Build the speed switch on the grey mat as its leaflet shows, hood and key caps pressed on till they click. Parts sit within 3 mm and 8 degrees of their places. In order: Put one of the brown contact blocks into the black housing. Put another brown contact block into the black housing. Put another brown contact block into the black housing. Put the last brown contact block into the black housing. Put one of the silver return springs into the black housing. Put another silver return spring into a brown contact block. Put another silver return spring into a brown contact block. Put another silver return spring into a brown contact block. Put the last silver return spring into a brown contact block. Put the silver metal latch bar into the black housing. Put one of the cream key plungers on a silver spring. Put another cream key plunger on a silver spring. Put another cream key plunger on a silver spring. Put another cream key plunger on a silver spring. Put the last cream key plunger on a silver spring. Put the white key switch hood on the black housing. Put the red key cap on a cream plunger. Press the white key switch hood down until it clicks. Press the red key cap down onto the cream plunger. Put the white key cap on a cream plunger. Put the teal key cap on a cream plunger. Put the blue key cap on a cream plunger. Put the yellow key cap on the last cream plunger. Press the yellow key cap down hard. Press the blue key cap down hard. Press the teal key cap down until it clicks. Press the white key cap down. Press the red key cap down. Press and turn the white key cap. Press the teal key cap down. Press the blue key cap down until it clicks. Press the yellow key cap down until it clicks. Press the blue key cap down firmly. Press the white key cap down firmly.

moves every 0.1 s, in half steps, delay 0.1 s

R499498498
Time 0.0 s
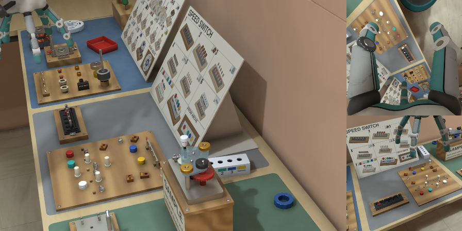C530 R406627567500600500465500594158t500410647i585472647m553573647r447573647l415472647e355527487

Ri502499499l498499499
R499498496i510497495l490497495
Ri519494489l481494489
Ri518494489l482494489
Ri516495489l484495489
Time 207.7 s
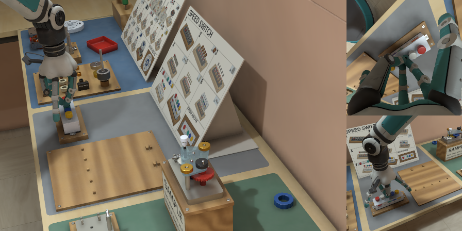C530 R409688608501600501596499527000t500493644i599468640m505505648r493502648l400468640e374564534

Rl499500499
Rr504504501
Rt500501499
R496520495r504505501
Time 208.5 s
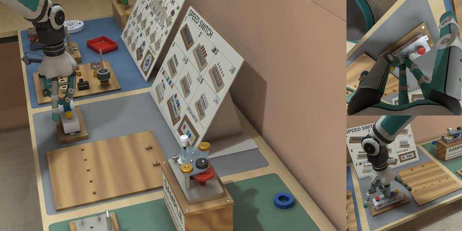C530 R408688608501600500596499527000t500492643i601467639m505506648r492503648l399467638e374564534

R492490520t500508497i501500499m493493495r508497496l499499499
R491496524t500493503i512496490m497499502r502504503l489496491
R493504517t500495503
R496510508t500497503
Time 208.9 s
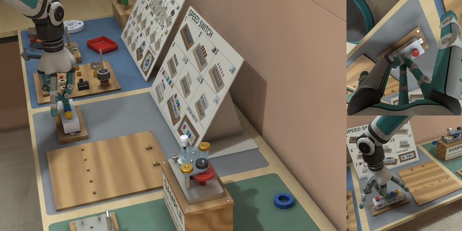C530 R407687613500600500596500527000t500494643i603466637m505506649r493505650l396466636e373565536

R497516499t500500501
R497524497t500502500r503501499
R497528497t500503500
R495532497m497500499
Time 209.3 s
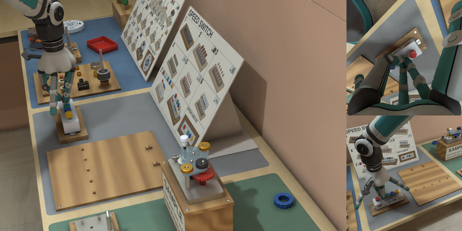C530 R407687614501600501596499527002t500490646i613463629m505505651r492505651l388463630e373567537

Rt500503500
Rt500503499m496499498r505503499
Rt500510493i496501504m490491493r511495493l504501504
Rt500503497i494502505m494496497r508500497l506502505
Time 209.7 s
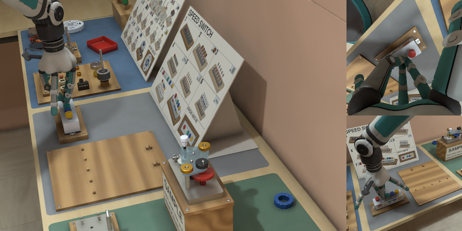C530 R408687614502600501596498527000t500493646i613463629m504505650r490504650l388463630e373567537

Rt500500499m496498498r506500499
R491520492t500497500i498501502m498502500r504503500l502501502
R493506492t500491501i503499498m504509501r499511501l497499497
R495498497t500486501i505499496m508514499r494518500l495498495
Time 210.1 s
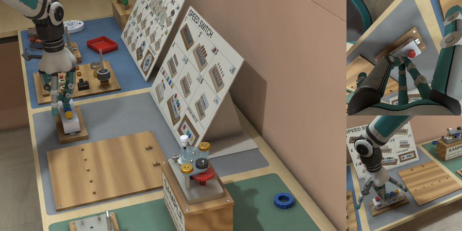C530 R407687614502600501596498527001t500492645i607465634m504505650r490505650l393465634e373567537

R497490503t500487501i504499496m509515498r494518498l496499496
R499484511m510514498r496514498l496499496
R499484517i503499497m505506498r499505498
R496492520i502499498m502501499r500500499
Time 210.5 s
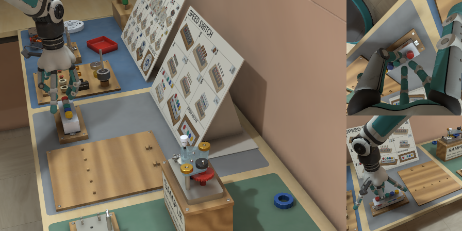C530 R407686616500600500596500527031t500478646i610464632m511519648r485522648l392465633e373567537

R495500516r501497500l494498494
R497502509i504499496
Rm500499500r501498500
Rl496499496
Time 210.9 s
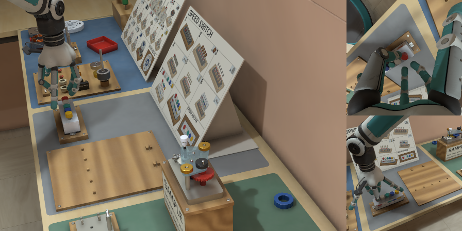C530 R406686620500600500596500527032t500477646i610464632m514520647r486521647l390464632e373570539

Rm500499500r500498499
Rt500499500r500499499l496499496
R499506496
R499516496
R499522498
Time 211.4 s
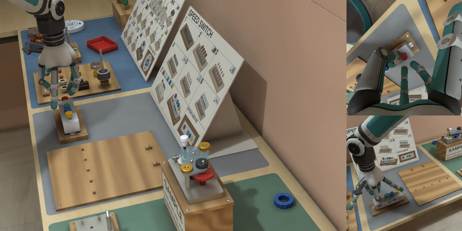C530 R406686620500600500596500527031t500476646i611464631m514519647r486519646l389464631e373570539

R499522498
R499516498
R499508498
hold
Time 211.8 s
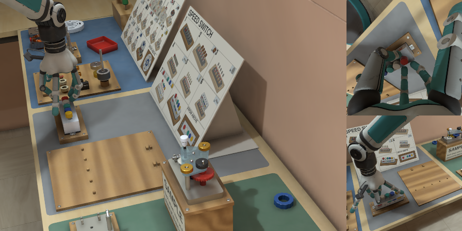C530 R406691620500600500596500527031t500476646i611464631m514519647r486519646l389464631e373573540

hold
Ri502499498m499499500r500499500l498499498
Rt500504500m497496500r502497500
Rm497495500r502496500
Rt500504500m497495499r502496500
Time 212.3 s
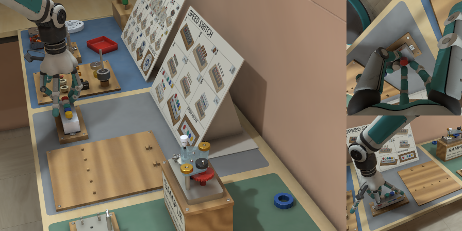C530 R406692620500600500596500527027t500478646i611464631m512517647r487518646l389464631e373573541

Rt500504500m497495499r503496500
Rt500504500m497496500r503496500
Rt500504500m497496500r503496500
Rt500499500m500501500r503496500
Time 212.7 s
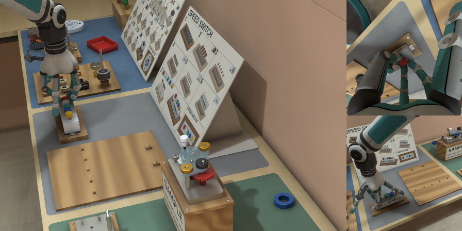C530 R406692620500600500596500527017t500482647i612464630m509512647r490514647l389464631e373573541

Rt500504498i501500499m498497498r502497498
Rt500509495i498501502m495494495r504494495l501500501
Rt500511494i495502505m494492495r505494495l505502504
Rt500509495i493502506m495494496r504494496l507502506
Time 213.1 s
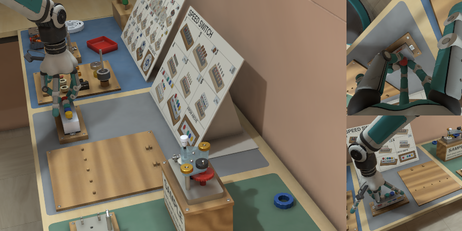C530 R406692620500600500596500527015t500483646i610464632m508512646r491513646l390464631e373573540

Ri492502506l506502505
Ri494502505l506502505
Ri496501503m496493496l505502504
Ri495501503
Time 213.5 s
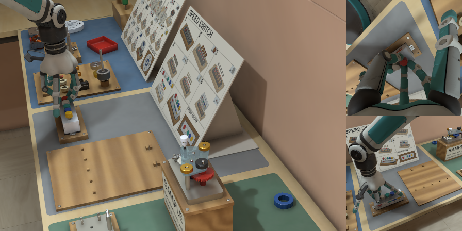C530 R406692620500600500596500527015t500484646i602467638m508512646r491513646l397467638e373573541

Ri498501502r505493496
R497494497i498501501l501500501
R497490497t500509495i497501502
R499486496t500510495m495492495
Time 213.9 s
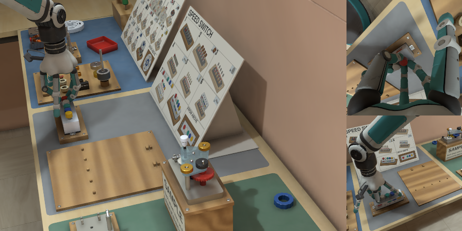C530 R406691620500600500596500527015t500484646i598468641m509511646r491513646l400468640e373572540

R499486496i497501502r505493495
R499490498m494492495r505492495
R499490498t500512493m493491494r506491494l501500500
hold
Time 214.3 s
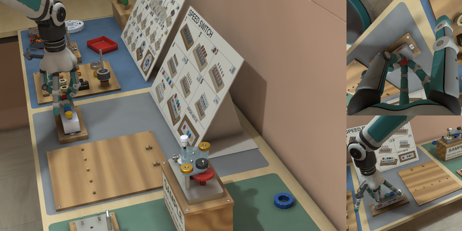C530 R406690620500600500596500527015t500484646i596469643m509512646r491513646l400468640e373572540

Rl502501501
Rt500510495m494492495r505492495l503501502
R499496498t500504498m498496498r502497498l501500501
R499504498t500499500m501500500r500501500l499500499
R499506496m500501500
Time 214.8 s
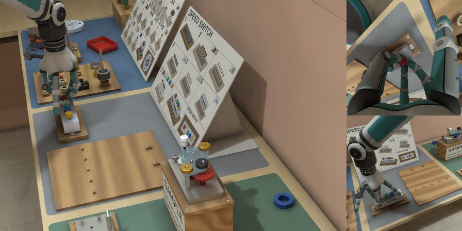C530 R406690620500600500596500527015t500484646i596469643m509512646r491513646l403468642e373572540

R499508496m500501500r499501500
Rt500499500m500501500
Rt500498500m502502500r498502500
R500498487t500494500i504499497m505506500r497504500l496499498
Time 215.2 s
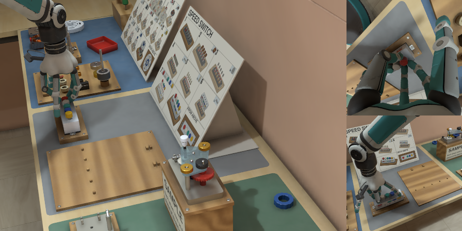C530 R406692620500600500596500527018t500482646i596469643m510513647r490514647l402468640e373573540

R503498476i509497493m504505500r497504500l492497494
R505498471t500497500i513496490l490496492
R506496473i512496491m501502500l491497492
R505498482i509497493r499501500l493498494
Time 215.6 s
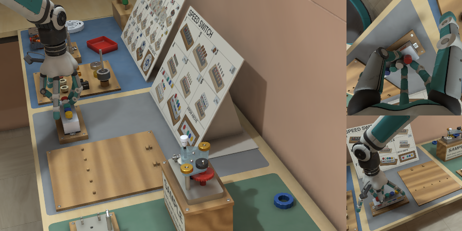C530 R407692616500600500596500527029t500477646i603467637m513518647r487518646l395466636e374570539

R501498491i505498496
Ri502499498
Rl499499499
Rt500501500i501500499m499499500r500499500
Rt500504500m497496500r502496500l499500499
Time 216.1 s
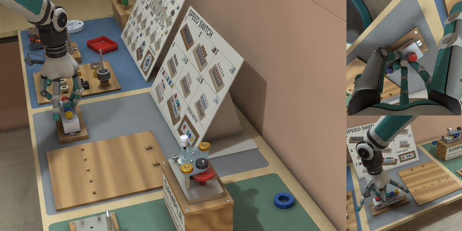C530 R408692614500600500596500527031t500477646i611464630m514519647r486519646l388463630e374569538

Rt500505500r503496500
Rt500505500m497496500r503496500
Rt500505500m497496500r503496500
Rt500505500m497496500r503496500
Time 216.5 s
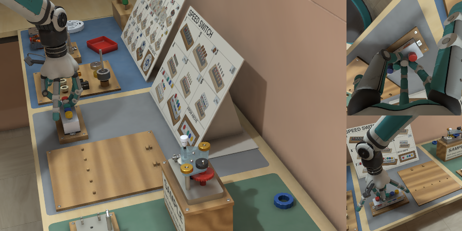C530 R408692614500600500596500527021t500482647i611464631m511515647r489515647l387464629e374569538

Rt500505500m497495500r503496500
Rt500502498m498497498r502498498
Rt500507495i499500500m495494495r504494495l502501502
Rt500512492i496501503m493491492r507491493l505501504
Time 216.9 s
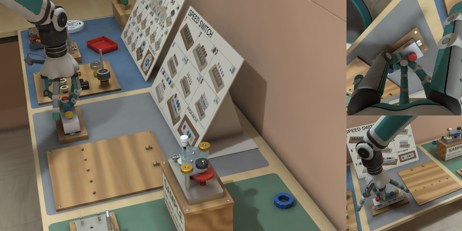C530 R408692614500600500596500527017t500484647i611464631m510513648r490513647l387464629e374569538

Rt500513492i494502505m493491493l506502505
Rt500512493i495502504m494491494l506502505
Ri497501502l506502505
Ri498501501l506502505
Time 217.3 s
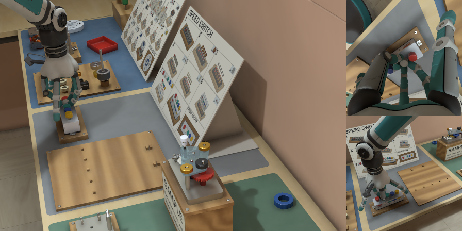C530 R408692614500600500596500527015t500485646i601467639m509513646r490513646l394466634e374569538

Rl506502504
Rl506502504
Ri503499498l507502504
R499494498l507502504
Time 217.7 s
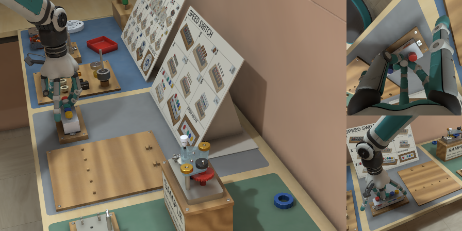C530 R408692614500600500596500527015t500485646i596469643m509512646r490513646l401468639e374569538

R499490498l507502504
R499486498
R499486496l505502503
R499488496
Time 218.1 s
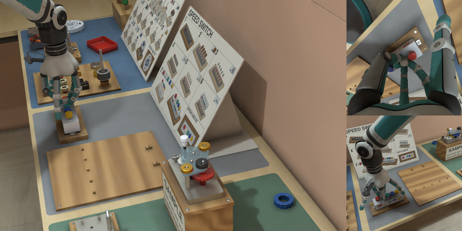C530 R408690614500600500596500527015t500485646i597469642m509513646r491513646l408470644e374568538

hold
hold
R499498498t500510495m494492495r506492495
R499504498t500504498i501500499m498496498r502497498
R499504498t500499500i501500500m500501500r500501500
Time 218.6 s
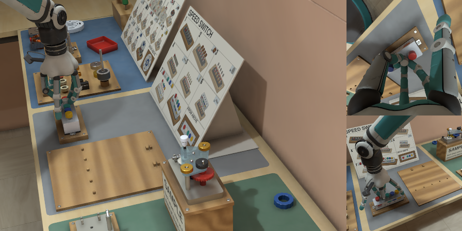C530 R408690614500600500596500527015t500485646i597469642m509513646r491513646l411471645e374568537

R497506497
Ri501499499m501501500r500501500
R499500496t500499500r499501500
R502498487t500498500i501500500m502502500r498502500l498499499
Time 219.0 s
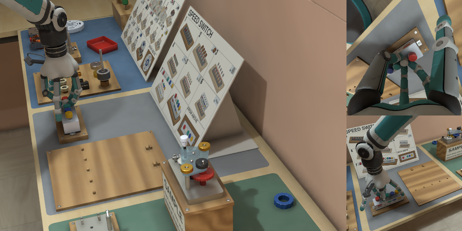C530 R408692614500600500596500527018t500483646i597469642m510514647r490514647l411471645e374569538

R505498475t500494500i505499497m503505500r497504500l493498496
R507498470i509497493r497504500l487496492
R506498473i509497493m502503500l485495490
R503496484i506498495l485495490
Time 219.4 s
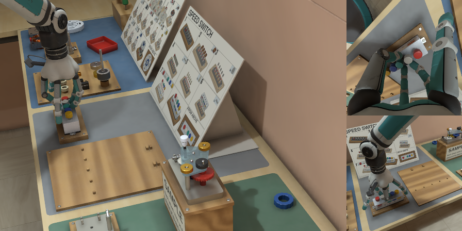C530 R409692610500600500596500527027t500478646i601468639m513518647r487517646l405469642e375567536

Rl489496492
Ri508497493l493497494
Rl497499497
R499498496t500501501m499498500r501499500
